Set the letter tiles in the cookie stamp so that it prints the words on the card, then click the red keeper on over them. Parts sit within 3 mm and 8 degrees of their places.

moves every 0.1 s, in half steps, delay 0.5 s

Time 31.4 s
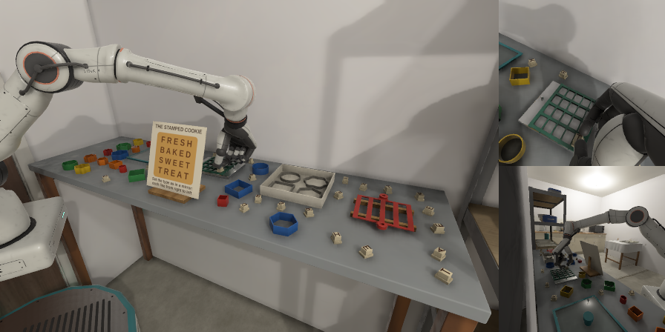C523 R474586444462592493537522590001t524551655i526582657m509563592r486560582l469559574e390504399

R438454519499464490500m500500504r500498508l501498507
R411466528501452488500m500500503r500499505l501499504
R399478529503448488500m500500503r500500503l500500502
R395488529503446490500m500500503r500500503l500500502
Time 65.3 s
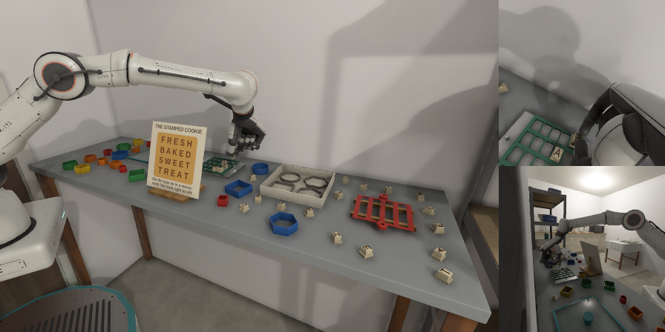C523 R485581463471596504544509589000t524551654i526581657m509564589r486561580l469559572e393508404

R496498500
hold
R498498500
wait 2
R496504498501506494500
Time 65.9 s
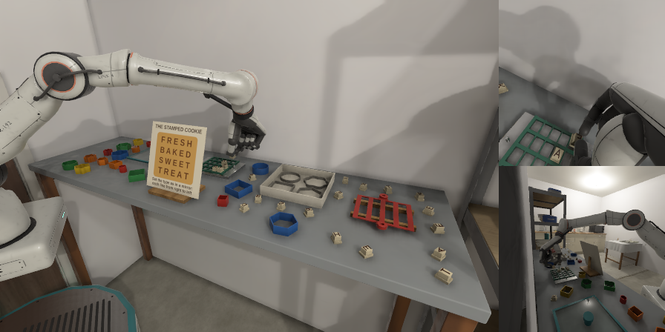C523 R484582463471596504544509589000t524551654i526581657m509564589r486561580l469559572e393508404

R496510498501512490500
R496512498501510492500t502507497i502492496
R498512498
R500510500498502498500
R500504500
R502500500
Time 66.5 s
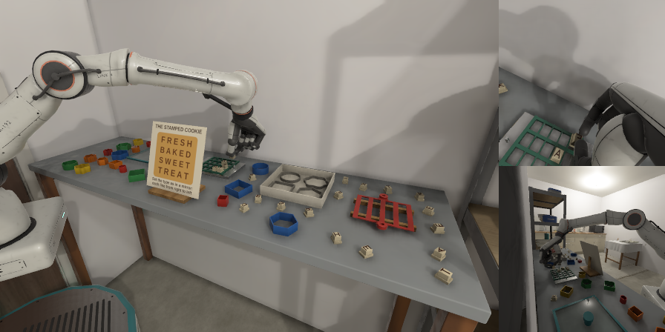C523 R484583463474596505547508588000t524551654i526581657m509564589r486561580l469559572e390504404

R506500501
R504500500502500498500
R498500500502500496500
R494500497503500488500
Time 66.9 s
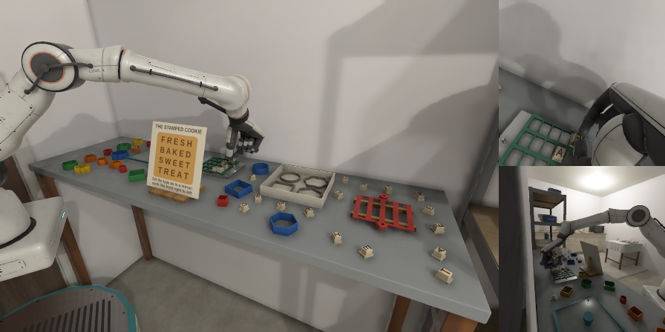C523 R485585463477597506550507586001t525550655i526581657m509564589r486561580l469559572e388503404

R492500499504500482500t500505498i500495497
R492500499501500486500i500496498
R496500500t500504498i500497498l500500501
Rt501505498
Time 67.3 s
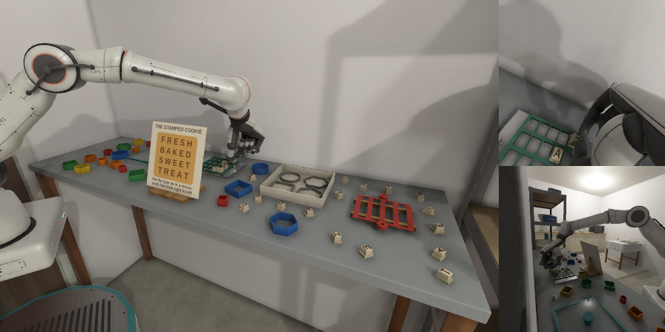C523 R486586463477597506550506586000t525550655i526580657m509564589r486561580l469559572e389503404

Rt501504499m500500501r500500501
R498496500t501505498i501496498
R498482500496500498500t501506497r499500500
R500468498492502497500t501505498m500500499r499500499
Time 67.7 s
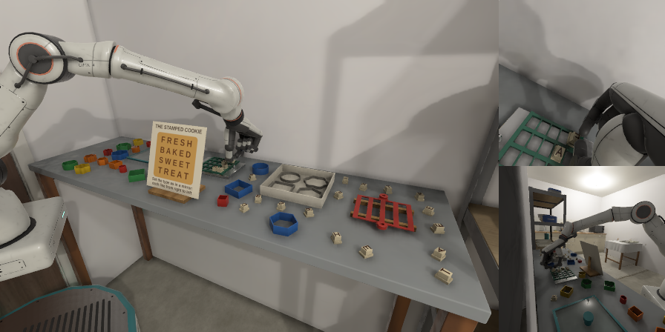C523 R485586463487599507551500586000t524550655i526580656m509564589r486561580l469559572e384498403

R500466498482504494500i500497499
R500474500477506492500t500504498m500500501r500500501
R500490502481504492500m500500501r500501500
R500506500486502495500t501505498i501495498
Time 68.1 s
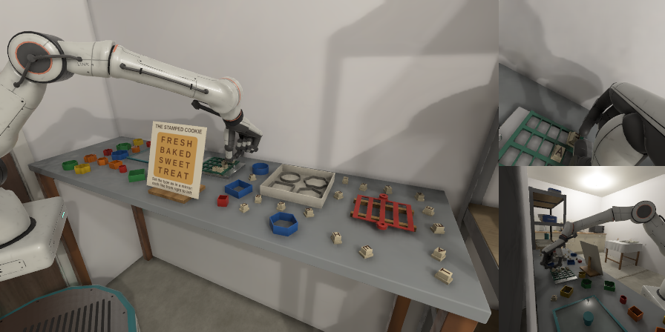C523 R485586463487599507551501586000t525550655i526580656m509564590r486561580l469559573e383498403

Rt501506497i501494497m500500499r500500499
R498502500t501503498i501497498r500500499
Rt500503499m500500501r500499500
Rr500499501l501499501
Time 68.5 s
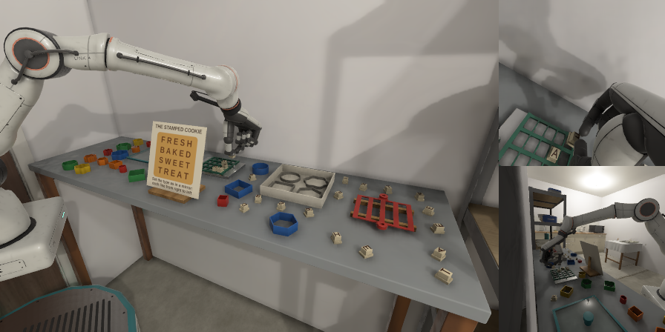C523 R485580462491599495554509584000t525551655i526580657m509564590r485561581l468559573e380496406

R498498500500500498500m500500502
R496496500499500494500r500500501l501499501
R496496500499500490500
R494496499497500484500
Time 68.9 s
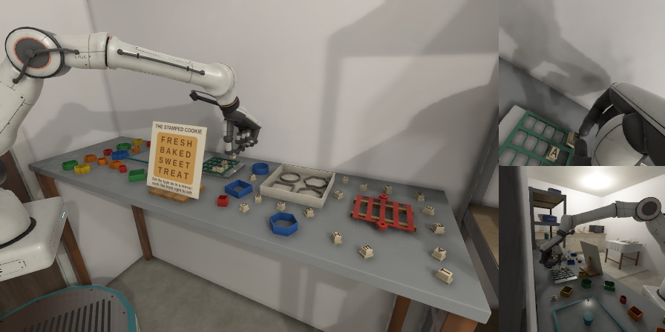C523 R486582462492599491554512583000t525551654i526580657m509564589r486561580l468559573e380496406

R494500499496498478500
R494502501496498476500m500500501l501500501
R494504501496498476500t501504498m500499500l501501500
R494506499496498478500
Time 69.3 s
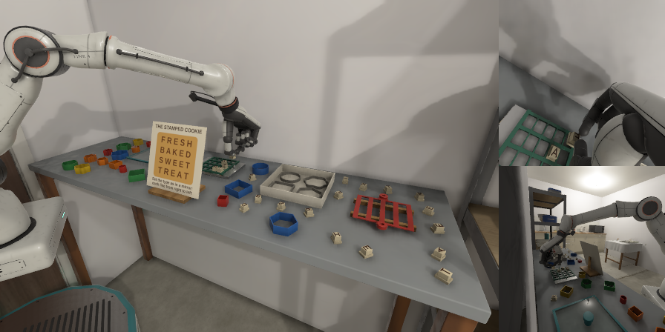C523 R486581462495599490554511583000t524551655i526580656m509564591r486560581l469558574e378494406

R494504499498498482500m500500499
R496502500497500488500t500503499i500497499r500500499
R498500498499500494500
R498500498m500500501
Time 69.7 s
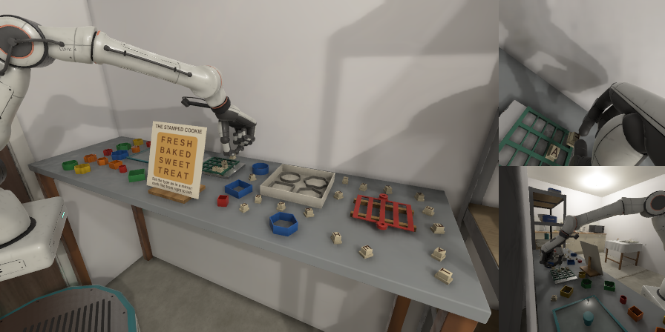C523 R486582462511599488555505583000t524551655i526580656m509563592r486560582l469558574e370489405

Rr500500501
Rt501504498i501496498l500499501
R498498500
hold
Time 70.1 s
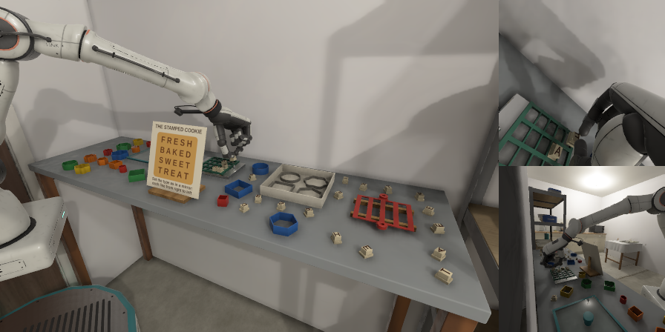C523 R486583463522596485555500584000t525551655i526580657m509563591r486560582l469559574e366486405

R498502500
R498506500500500498500
hold
R498502500
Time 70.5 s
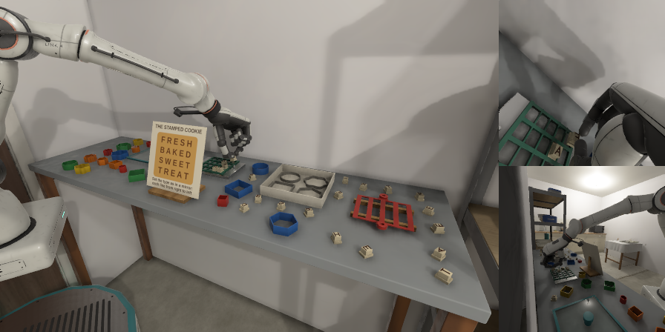C523 R486583462523596485555500584000t525551655i526580657m509563592r486560582l469558575e366486405

hold
R498500502
R498500500
R500502498502500500500
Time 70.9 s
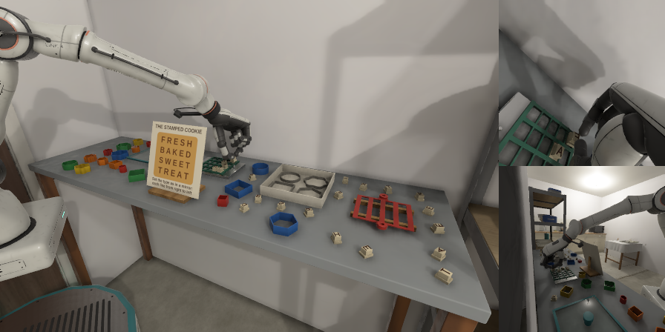C523 R485584463523596485555500584000t525551655i526580657m509563592r486560582l469558575e366486405

R500504496510500505500
R501502494513500507500
R501500494512500505500
Rr500500499
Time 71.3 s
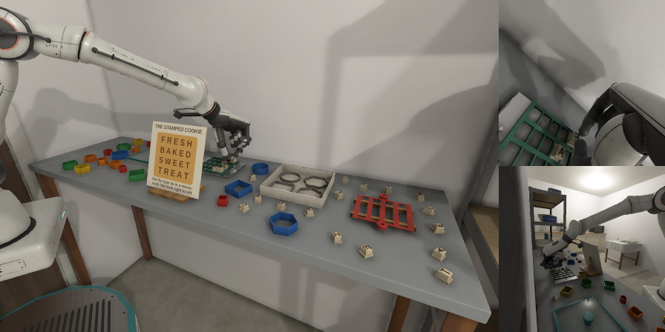C523 R485585463523596485555499584000t525551655i526580657m509563592r486560582l469558575e367487405

hold
hold
Rt500502499i500498499
R500498500500502500500t500499500i500499500r500500501
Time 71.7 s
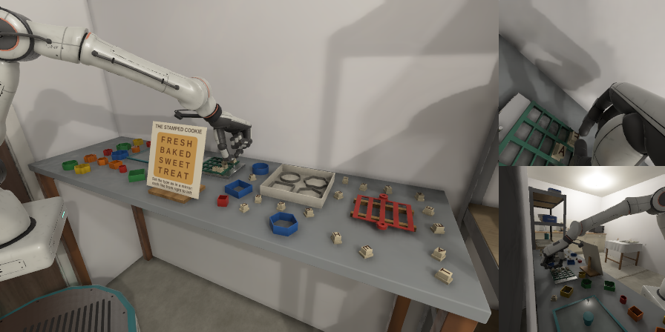C523 R486586462520598492554495584000t525551655i526580657m509563592r486560582l469558575e368487404

R500498500500504500500i500501500
R498494500i500501500
R496478500t500499500i500502500
R490462499t500495500i499506500m500500503r500499503l500499502
R467460507502508504500t500496500i499506500m500501505r500497505l501497504
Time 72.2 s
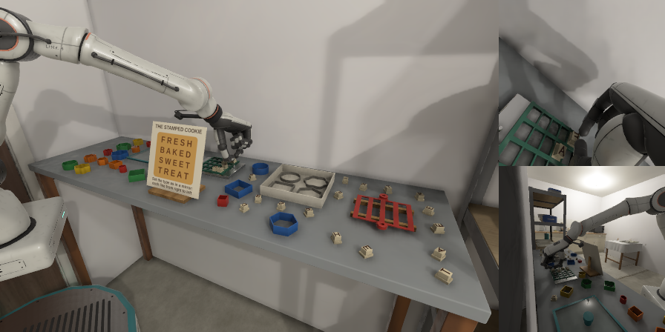C523 R486586462520598493555495584000t525551655i526580657m509563592r486560582l469558575e368487404

R438472517503520508500m500500509r500497505l502497505
R423482529505526510500m500500504r500498505l501498504
R418490537507530513500m500500503r500500503
R420494543507530513500m500500503r500500503l500500502
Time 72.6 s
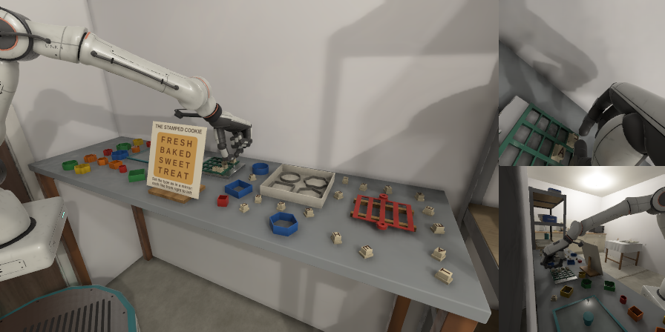C523 R485583463520598493556495583002t524549655i526582657m509563592r486560583l469558575e366486403

R422496547509530511500r500500503l501500502
R425496552511530511500m500500503l501501502
R427498554511528513500r499501502
R433500558513528511500m500499502l500501501
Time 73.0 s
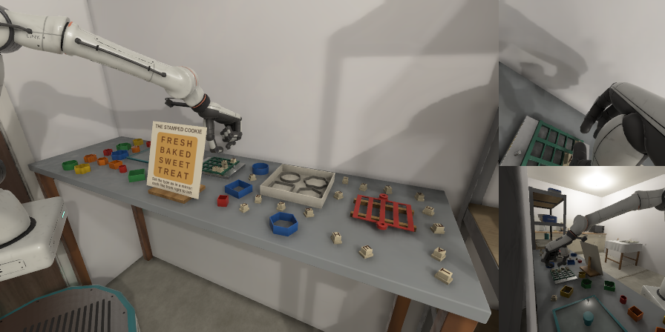C523 R472578467513599494568496573008t524546655i525587657m509563600r486556590l470554581e355481403

R441502557513528511500l500501501
R455504552513526509500
R468508543511522507500
R483514531510514505500
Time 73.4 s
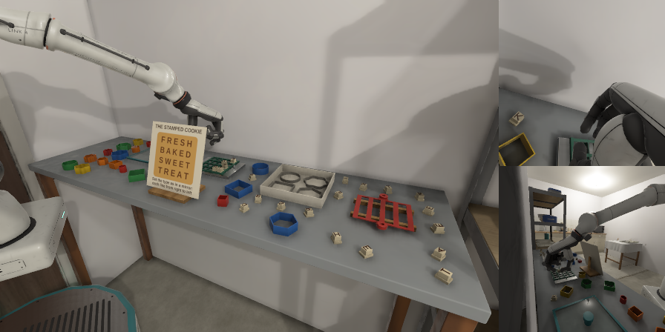C523 R455577479504600500583497555008t524546655i525587657m509563603r486557593l470555583e346478403

R494516520508508505500
R497510508
hold
hold
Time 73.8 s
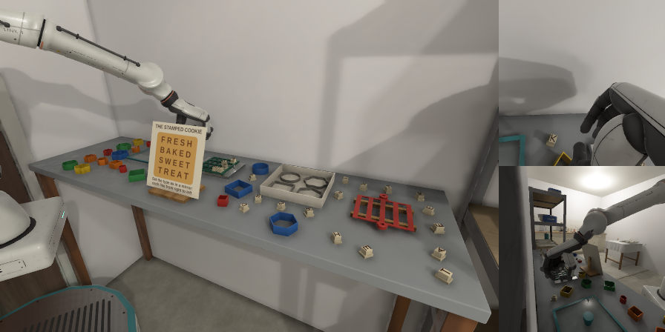C523 R443578491498600509593499538008t524546655i525587657m509562605r485557594l470556584e344478405

hold
hold
hold
R500498496
